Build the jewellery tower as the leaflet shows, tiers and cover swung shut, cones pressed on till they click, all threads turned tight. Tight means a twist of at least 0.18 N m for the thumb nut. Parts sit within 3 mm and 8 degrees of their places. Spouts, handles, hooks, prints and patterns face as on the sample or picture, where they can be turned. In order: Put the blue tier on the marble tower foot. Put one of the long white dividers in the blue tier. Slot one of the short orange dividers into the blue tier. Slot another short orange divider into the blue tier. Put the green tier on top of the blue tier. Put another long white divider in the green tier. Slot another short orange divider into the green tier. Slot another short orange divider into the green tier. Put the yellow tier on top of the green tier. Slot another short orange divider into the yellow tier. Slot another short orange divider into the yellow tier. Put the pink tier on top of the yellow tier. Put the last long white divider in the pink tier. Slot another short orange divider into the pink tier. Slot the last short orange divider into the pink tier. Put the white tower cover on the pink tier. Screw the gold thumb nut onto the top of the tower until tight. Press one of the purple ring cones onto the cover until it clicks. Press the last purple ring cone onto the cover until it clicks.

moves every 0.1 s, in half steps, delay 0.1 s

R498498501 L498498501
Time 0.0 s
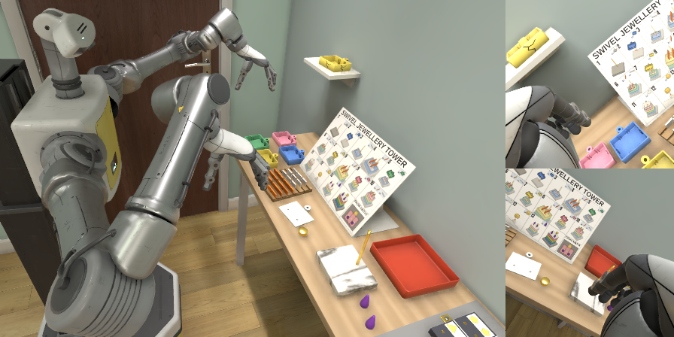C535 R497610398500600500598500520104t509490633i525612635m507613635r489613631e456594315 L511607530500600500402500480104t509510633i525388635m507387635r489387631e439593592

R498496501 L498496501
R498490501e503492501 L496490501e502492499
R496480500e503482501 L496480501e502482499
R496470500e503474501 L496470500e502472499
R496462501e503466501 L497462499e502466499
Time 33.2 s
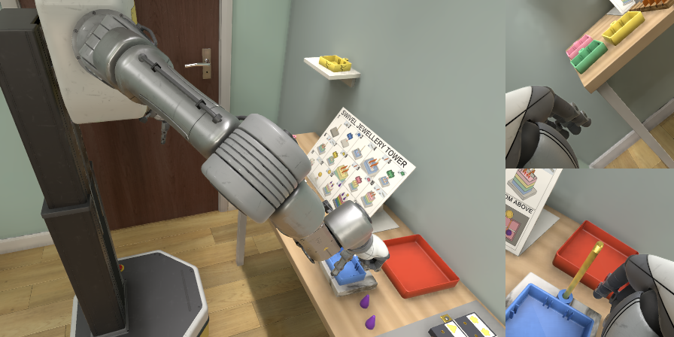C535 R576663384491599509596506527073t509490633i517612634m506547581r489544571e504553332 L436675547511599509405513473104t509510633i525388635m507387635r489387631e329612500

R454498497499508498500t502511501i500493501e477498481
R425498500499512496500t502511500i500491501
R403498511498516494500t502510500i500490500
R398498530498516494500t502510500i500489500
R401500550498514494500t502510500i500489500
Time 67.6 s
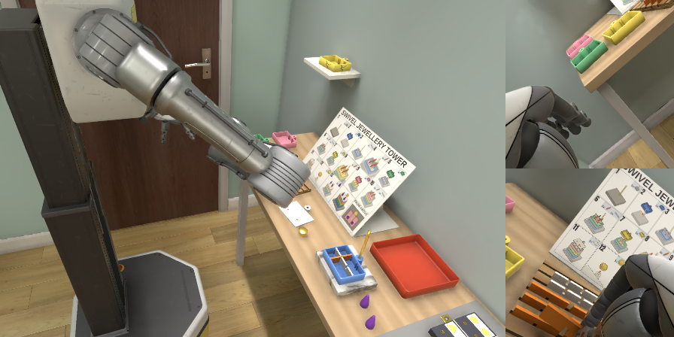C535 R526663478513599504595486528000t518546633i518558636m507547572r489544564e520598387 L435675547511599509405513473104t509510633i525388635m507387635r489387631e329612500

R534496424497540499500t505538478m500500497r500501498e487504462
R536498423497540499500t504538478m500501498r500501498e487502462
R536498423497540499500t504538478m500501498r500501499e486500465
R536498423497540499500t504538478m500501499r500501499e487500467
R536498423497542499500t504538478e487500468
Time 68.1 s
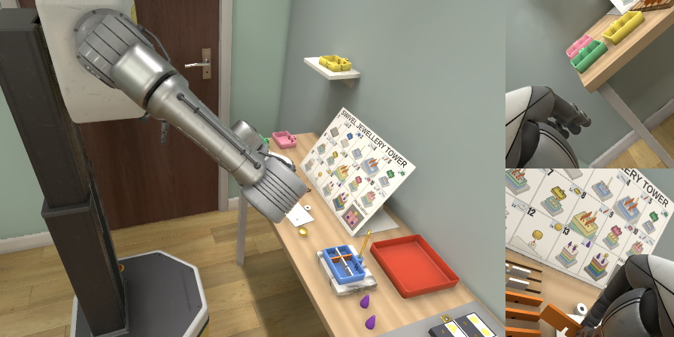C535 R536662458514599497599486493000t518546633i518558636m507548568r489546560e517598376 L435675547511599509405513473104t509510633i525388635m507387635r489387631e329612500

R537498425498540501500t504537478e488498470
R537498425496540501500t504537478i510453469e488496470
R535496426496540500500t504537478e489496472
R537496425497540499500t504537479e490496474
R537498425498540501500t504536479i511452468e490494474
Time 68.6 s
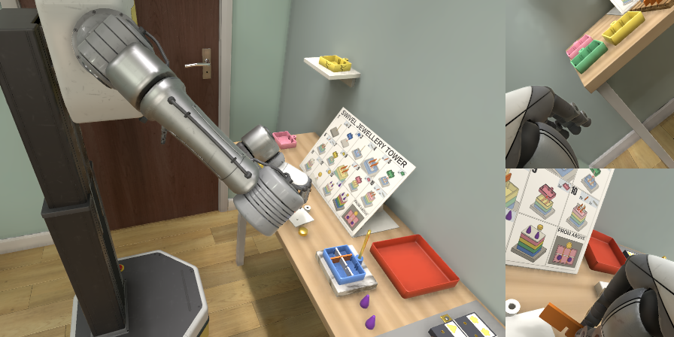C535 R546661437511599491590486458000t518547632i518559636m507549568r489546560e513597367 L435675547511599509405513473104t509510633i525388635m507387635r489387631e330612500

R537496425498540501500t504535480e490494476
R535496426497540499500t503534480e491494478
R537496425497538499500t503534480e494492479
R537496425498538501500t503534480i511451467e494492481
R535496426498540501500t503534480e496492484
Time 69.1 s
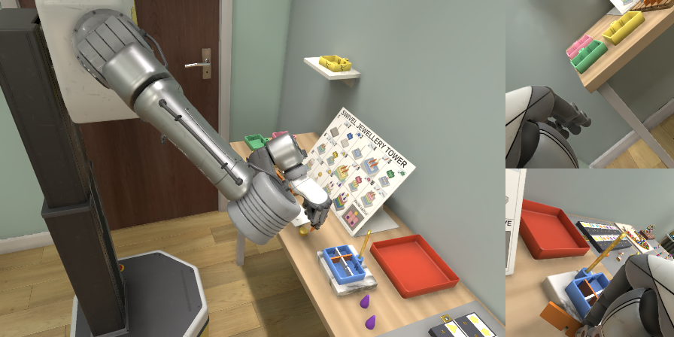C535 R556661417506599487569487429000t518548632i517560636m507549568r489546560e511595360 L436675547511599509405513473104t509510633i525388635m507387635r489387631e330612500

R537496425496540501500t503534480
R537496425498538501500t503534481
R535496426498538501500t503534481
R532494429498538501500t503534481e502490495
R527496444498530501500t502534481
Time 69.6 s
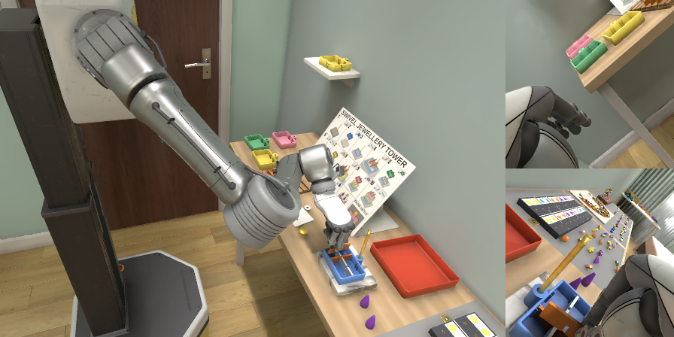C535 R565661396499599485539487409000t518548632i517560636m507549568r489546560e509593356 L436675547511599509405513473104t509510633i525388635m507387635r489387631e329612500

R519496462498520501500t502534481
R509496479499512498500t502534481
Rt502534481
R497498499t502534481i511451466
R498498501t502534481
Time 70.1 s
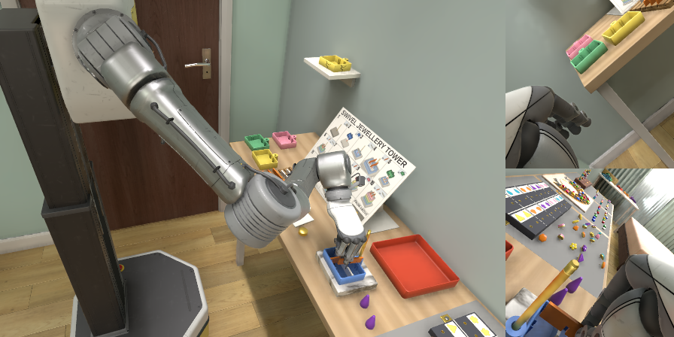C535 R569660389497599485526486404000t518547632i517559636m507549568r489546560e510592355 L436675547511599509405513473104t509510633i525388635m507387635r489387631e329612500

R498498501498500501500t502534481
Rt502534481
Rt502534481
Rt502534481i511450466
Rt502533481
R497498503t501533481
Rt501533481
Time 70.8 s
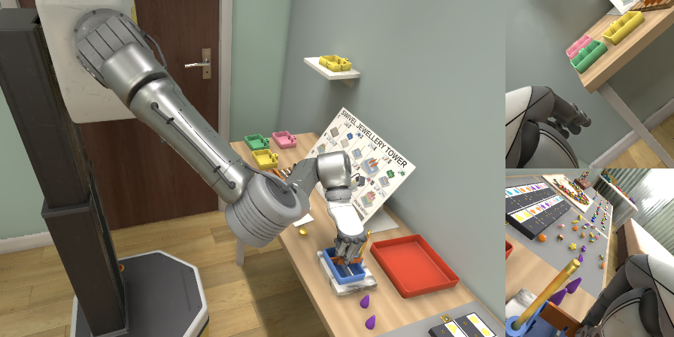C535 R569660389497599484526486404000t518547632i517560636m507549568r489546560e510592356 L436675547511599509405513473104t509510633i525388635m507387635r489387631e329612500

R497496503t501533481
Rt501533481i511450465
Rt501533481
Rt501533481
R496500501497498499500t501533482
R497504503490496497500t501533482
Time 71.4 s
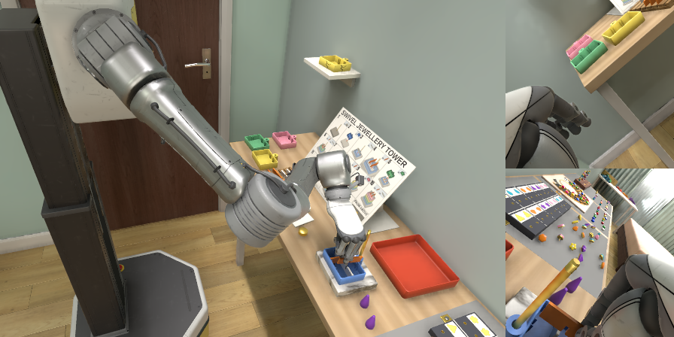C535 R569660389497599484526485405000t518547632i518560636m507549568r489546560e510592356 L436675547511599509405513473104t509510633i525388635m507387635r489387631e329612500

R495508504485494495500t501533482
R496508506483494496500t501533482
R495506504488494496500t501533482
R497506503t500533482
R498506501t500533482
